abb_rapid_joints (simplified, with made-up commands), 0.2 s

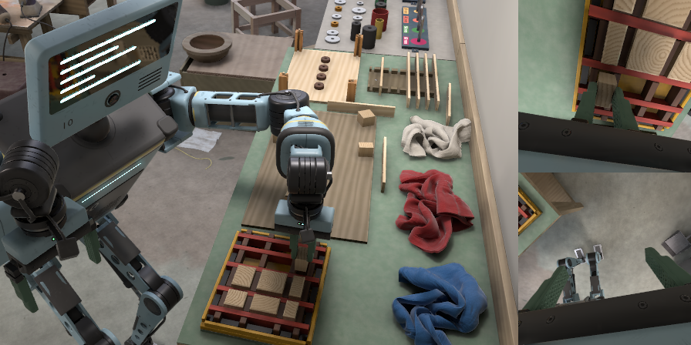R joints 22 137 43 106 139 -94 42, 414 -278 272, 0 0 -100, 0 -100 0, 110. L joints 133 26 -84 81 95 -100 -12, 595 137 88, 1 0 -100, -92 -38 -1, 23. Torso joints 259. Base. Camera 999 -546 930, -47 62 -62, 80 60 -1
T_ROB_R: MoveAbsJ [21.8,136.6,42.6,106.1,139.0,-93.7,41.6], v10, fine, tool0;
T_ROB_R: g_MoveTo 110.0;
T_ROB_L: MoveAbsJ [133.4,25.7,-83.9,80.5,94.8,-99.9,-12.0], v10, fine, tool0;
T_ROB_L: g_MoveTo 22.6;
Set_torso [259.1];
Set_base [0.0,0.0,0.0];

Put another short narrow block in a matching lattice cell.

T_ROB_L: MoveAbsJ [132.9,25.9,-83.9,80.8,94.4,-99.6,-12.0], v30, fine, tool0;
T_ROB_L: g_MoveTo 0.4;
Set_base [0.0,0.1,0.0];
